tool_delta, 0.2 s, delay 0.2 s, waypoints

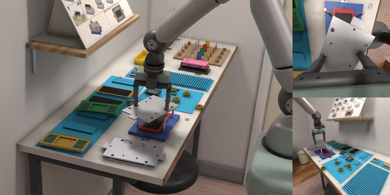R 54 729 1471, 0 100 0, 98 0 -17, 95. Camera 839, 2 43 90, 100 -5 0

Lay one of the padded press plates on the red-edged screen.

R528506500500500482496
